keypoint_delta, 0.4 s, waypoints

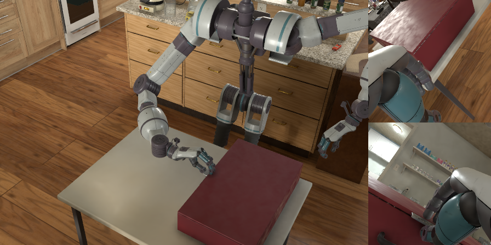R 125 1244 1294, 67 63 -40, 53 -78 -33, 14, tips 22 40 153, 29 73 153, 6 75 153. L 696 1245 1436, 0 100 0, 88 0 47, 40, tips 21 -28 153, 30 -89 154, 6 -89 154. Base. Camera 1360, 1 60 80, 100 -1 0

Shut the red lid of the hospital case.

R500502500507491496492513505t500509498i500499500m500499500 L500500500497501498505501503t500501500i500500500m500500500 B500500500
